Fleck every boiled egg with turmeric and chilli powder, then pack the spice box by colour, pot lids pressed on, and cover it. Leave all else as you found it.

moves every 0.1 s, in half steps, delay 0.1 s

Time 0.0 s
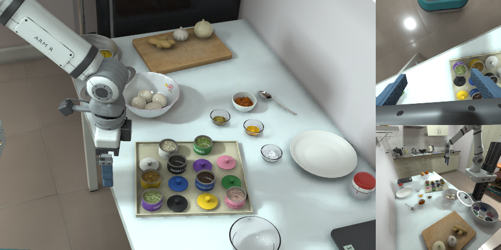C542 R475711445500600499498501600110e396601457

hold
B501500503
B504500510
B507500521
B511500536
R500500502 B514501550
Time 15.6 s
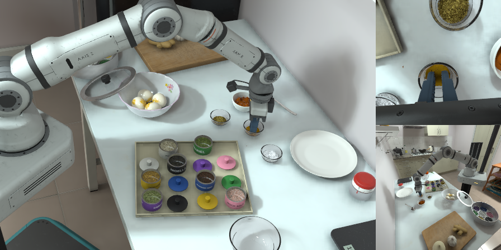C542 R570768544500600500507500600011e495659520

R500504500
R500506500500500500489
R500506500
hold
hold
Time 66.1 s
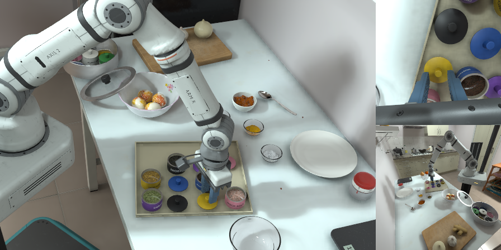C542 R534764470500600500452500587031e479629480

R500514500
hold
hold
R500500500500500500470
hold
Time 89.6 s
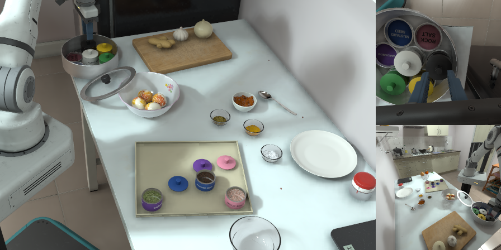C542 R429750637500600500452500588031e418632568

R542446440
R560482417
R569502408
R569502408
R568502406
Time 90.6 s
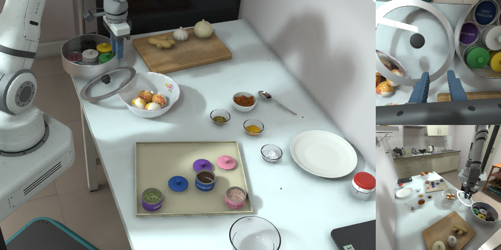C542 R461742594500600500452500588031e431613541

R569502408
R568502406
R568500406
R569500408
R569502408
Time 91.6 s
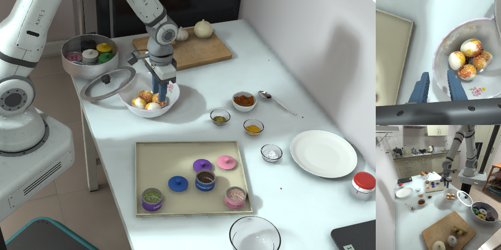C542 R498742544499600500452500588031e448609517

R571502408
R571502408
R571510408
R569522412
R566540417
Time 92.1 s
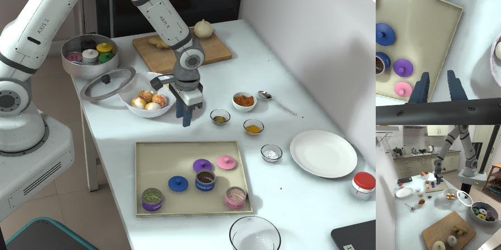C542 R517744520499600500452500588031e458612506

R560554423
R552560435
R542554448
R522532471
hold
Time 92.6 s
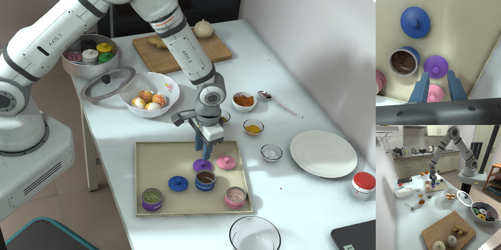C542 R530758502499600500452500588031e474623498

hold
hold
R502518500
R502536502
R502544502
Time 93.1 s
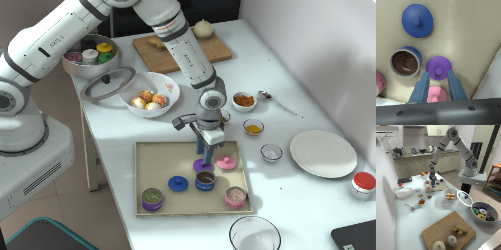C542 R531761502500600500452500588031e476625498

R502538502
R498522500
hold
hold
R500500500500500500470
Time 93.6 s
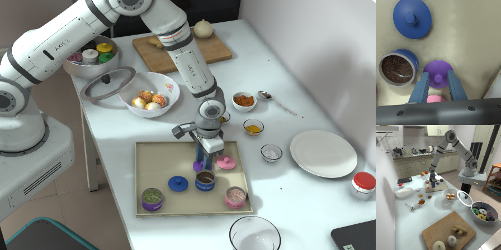C542 R531767502500600500452500588031e480630498

hold
hold
hold
hold
hold
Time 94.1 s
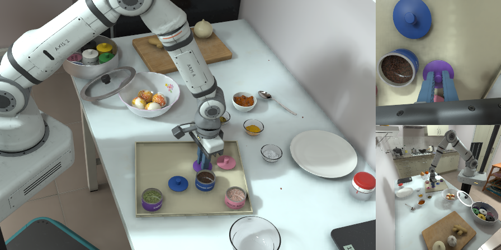C542 R531767502500600500452500588013e480630498

R500494500
R500464500
R498432498
R486416486
R469422468
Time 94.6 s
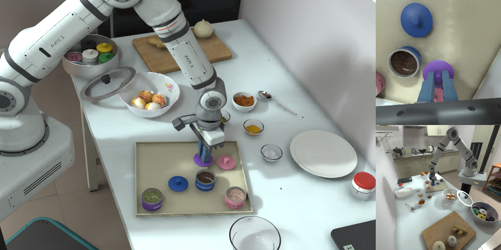C542 R530758502500600500452500588012e476625498

R448452446
R432482430
R425500421
R425500421
R425500421
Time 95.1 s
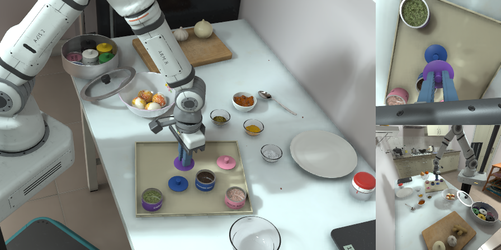C542 R517749487500600500452500588012e463614490

R427500423500500500500
R434500430
R444500443
R468500468
hold
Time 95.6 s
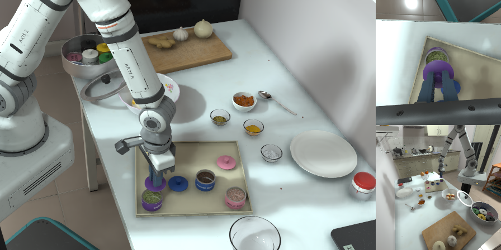C542 R498749467500600501452499588012e453609480

hold
hold
R498526498
R497552496
R498552498
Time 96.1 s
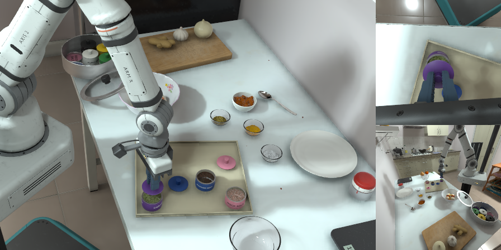C542 R497753467500600500452500588012e454610479

R500536500
R498532500
R500536500
R500528500
R500518500
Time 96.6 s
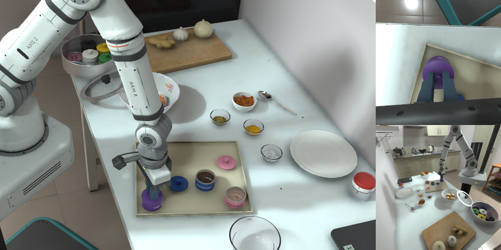C542 R497761466500600500452500588013e463615476

R500488500
R500452500
R500420500
R498418500
R500450500
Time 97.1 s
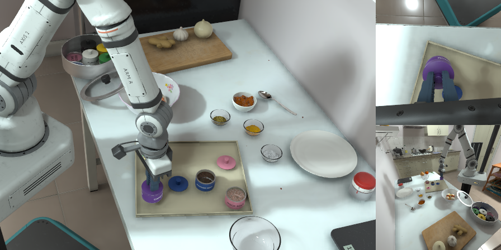C542 R497749466500600500452500588013e455610478

R502482500
hold
hold
R488480528
R475462558
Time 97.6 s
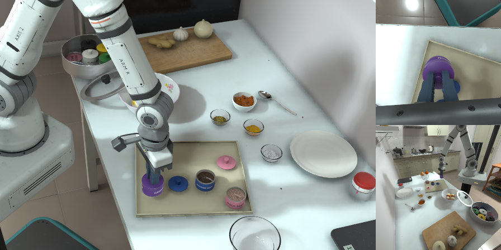C542 R497745467500600500452500588013e449607480

R468452581
R470456591
R477470600
R484484609
R488494610
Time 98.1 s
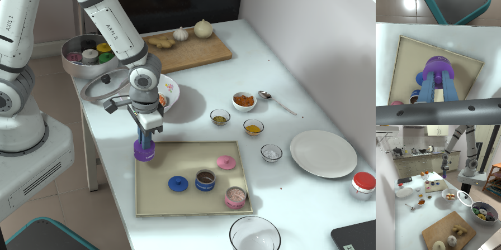C542 R490735487500600499452501588013e435601491

R486500611
R480500610
R476500610
R470500609
R466500607
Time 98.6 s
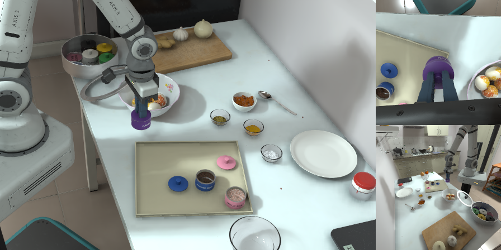C542 R485734519500600499452501588013e432600501

R461500604
R457500603
R453500601
R449500602
R444500598
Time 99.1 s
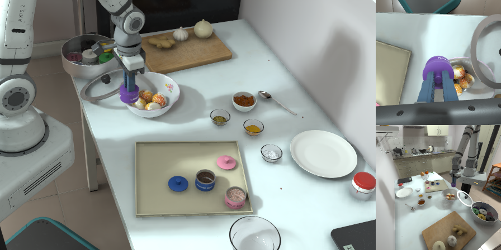C542 R473734547501600500452501588013e429601510

R442500596
R442500594
R440500595
R438500595
R438500595
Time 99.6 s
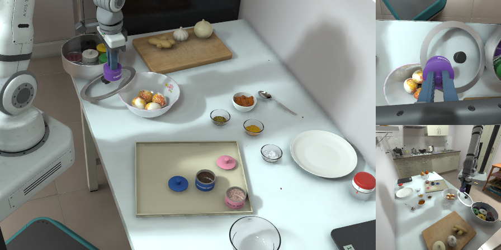C542 R458734572501600500452501588013e426603521

R438504595
R440508595500500502500
R446520594
R454534591
R462544582
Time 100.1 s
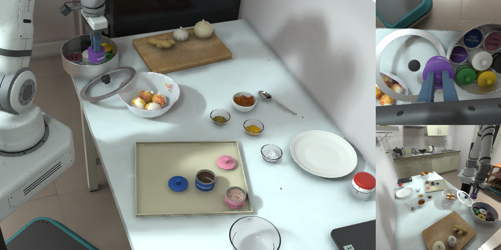C542 R442737597500600500452501588013e422608536

R472542566
R485526538
hold
hold
R500500500
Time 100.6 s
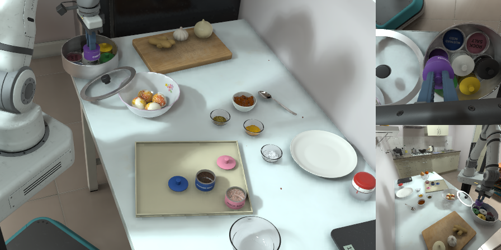C542 R437744608500600500452500588013e421615548

hold
hold
hold
R500526498
R500554498
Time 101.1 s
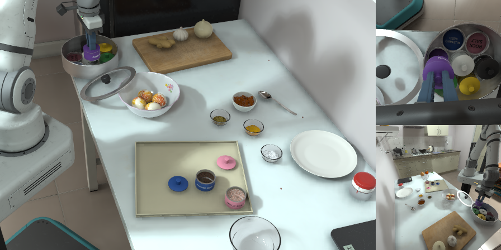C542 R437745608500600500452500588013e421615549

R500562498
R500554498
R498538498
R500524500
R500516500
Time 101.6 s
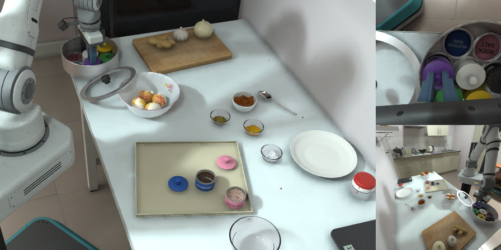C542 R437759608500600500452500588013e423622557

R500514500
R500510500
hold
hold
R500500500
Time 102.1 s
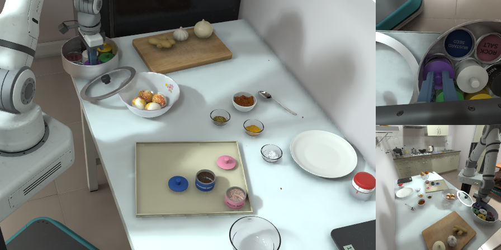C542 R437761608500600500452500588013e424623559

R500498500500500500513
hold
hold
hold
R500492500
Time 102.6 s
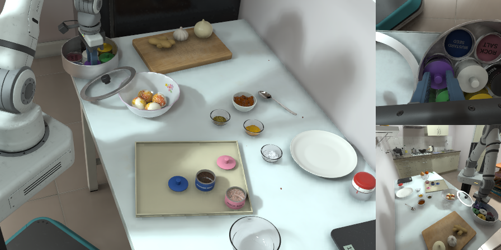C542 R437761608500600500452500588026e424623558

R500464498
R502430498500500500505
R509412489
R523414479
R549446455
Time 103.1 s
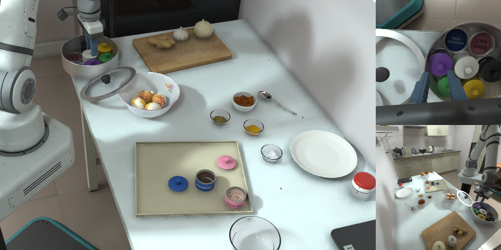C542 R438746606500600500452500588031e422616550

R570480436
R581500427
R581502425
R581502425
R583502424
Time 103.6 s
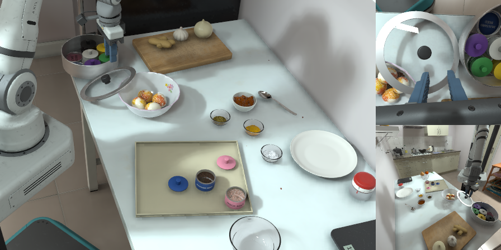C542 R455741591500600500452500588031e429610538

R583502424
R581502425
R581502425
R583502426
R583502426
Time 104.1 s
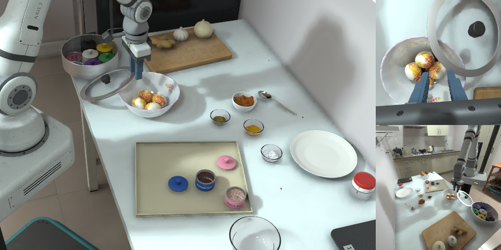C542 R479742569500600500452499588031e439609528

R583502426
R581502425
R583502424
R583500426
R583500426
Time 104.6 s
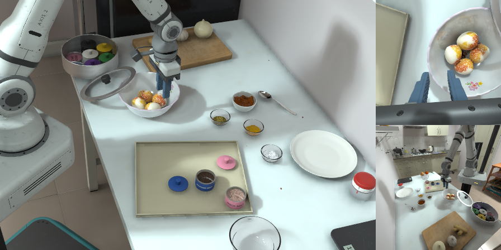C542 R501742549499600500452499588031e450611520

R581502427
R583502426
R583502426
R583502426
R581512427
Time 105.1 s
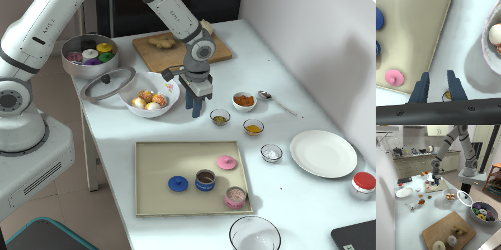C542 R524743529499600500452500588031e461615511

R579524427
R574542434
R567554439
R558558448
R547550459
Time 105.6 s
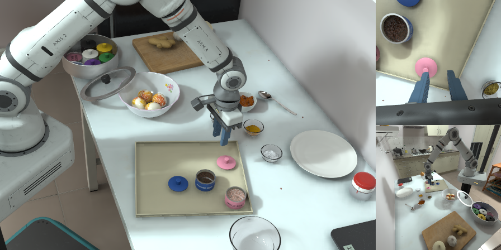C542 R543753511499600500452500588031e476626503

R525530476
hold
R500498500
hold
hold
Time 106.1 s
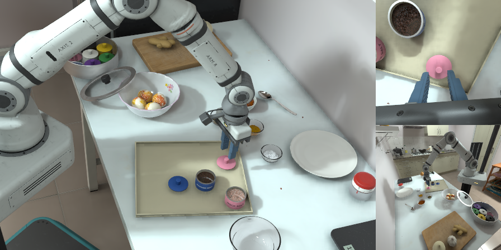C542 R548758507500600500452500588031e483633500

hold
hold
hold
hold
R498518500
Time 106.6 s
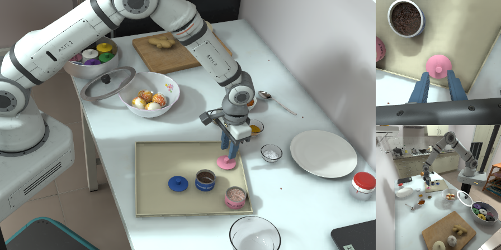C542 R548758507500600500452500588031e483632500

R498536500
R500544502
R500538500
R500522500
hold
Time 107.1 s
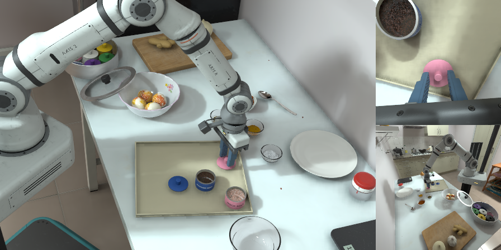C542 R548767507500600500452500588031e486637501

hold
R500498500500500500470
hold
R500500500
hold
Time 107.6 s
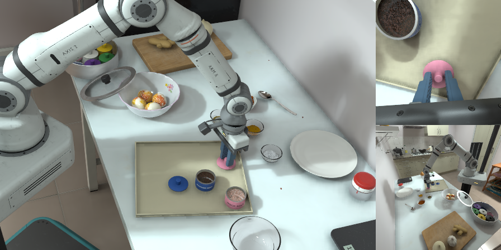C542 R548767507500600500452500588017e487638501

hold
hold
R498494500
R498466500
R499434496
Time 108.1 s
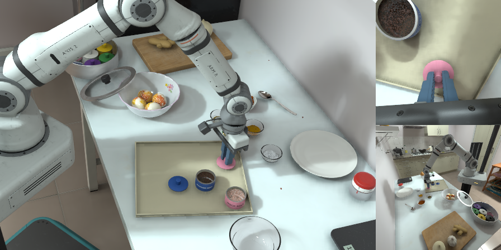C542 R548766507500600500452500588012e486637501

R502418482
R505422463
R509450434
R514480407
R516498395
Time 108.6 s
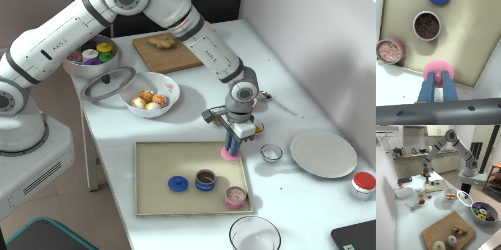C542 R549749497500600500452500588012e479628496

R515500397
R512500408
R510500424
R506500457
R502500486
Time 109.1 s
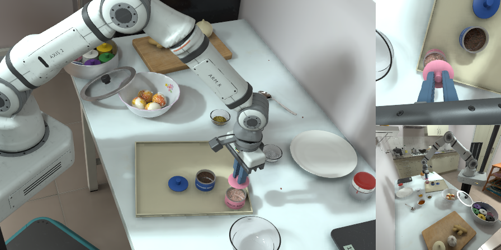C542 R553749473500600500452500588012e481631483

R500500500
hold
R500502500
R498522500
R498544498
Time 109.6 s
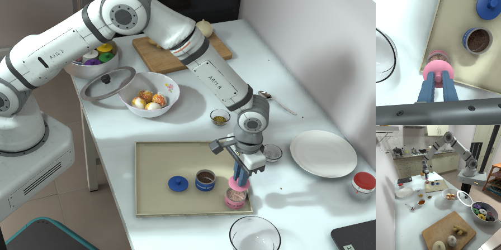C542 R553750472500600500452500588012e481631482

R498548498
R500536500
R498526500
R500522500
R500530500
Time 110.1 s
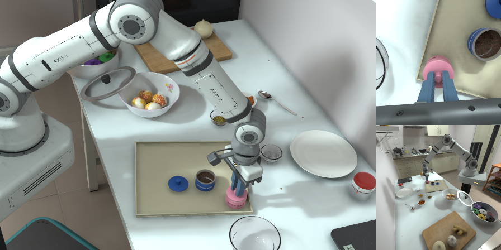C542 R552759472500600500452500588012e485636481

R500542500
R500542500
R498532500
R498514500
R498488500
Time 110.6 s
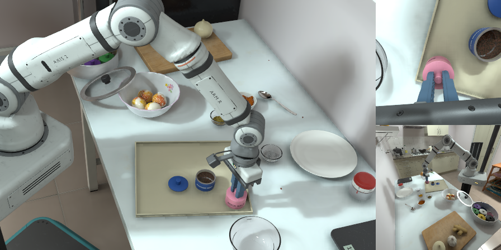C542 R552761472500600500452500588013e486637481

R498456500
R500428500
R500428500
R500444500
R500468500
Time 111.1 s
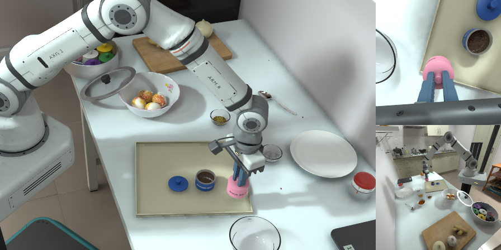C542 R552748472500600500452500588013e481631482

hold
hold
hold
hold
hold
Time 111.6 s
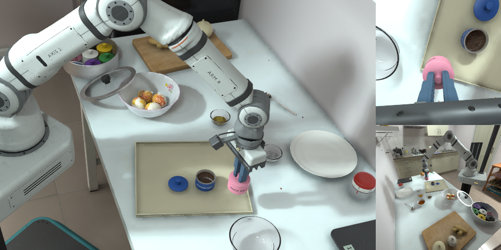C542 R552745472500600500452500588013e479629482

R479480523
R458462548
R440450566
R435456573
R432470580
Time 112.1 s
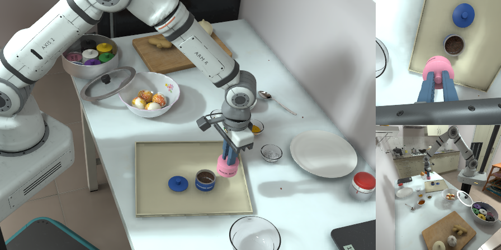C542 R545739480500600499452501588013e472621487

R428482584
R426492584
R426498584
R426500584
R426500584
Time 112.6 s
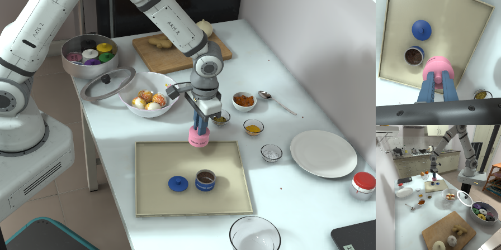C542 R524734505500600499452501588013e458611497

R426500584
R426500584
R426498582
R428498582
R428500584
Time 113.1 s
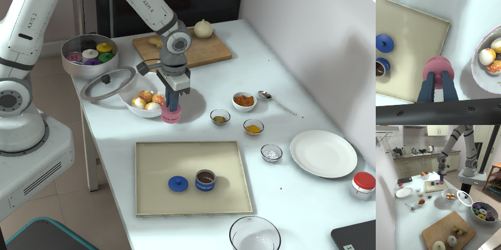C542 R504734527500600499452501588013e447606506

R429500586
R427498586
R426498584
R428500584
R428500584
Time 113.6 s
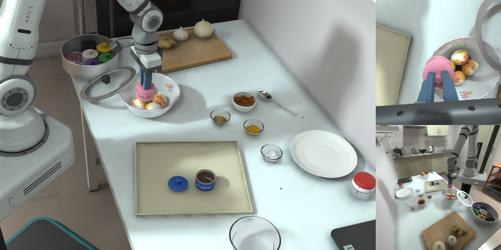C542 R484734550500600499452501588013e437604514

R427498586
R427498586
R429500586
R429500586
R429498586
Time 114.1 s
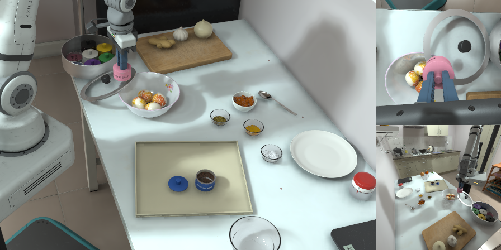C542 R465735572501600499452501588013e429604523

R429498586
R429500588
R429500586
R429498586
R427498588
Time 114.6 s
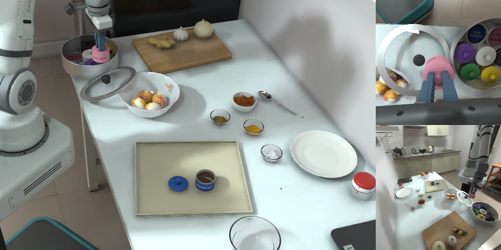C542 R445735595501600500452501588013e423607534

R427502588
R429506588
R430520584
R434532579
R442540568
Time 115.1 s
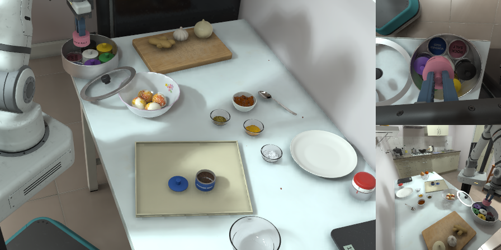C542 R428736615501600500452501588013e416614548

R455540554
R476526531
hold
hold
hold
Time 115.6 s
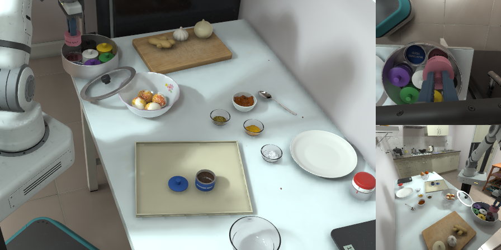C542 R418744627500600500452500588013e412621559

hold
hold
hold
hold
hold
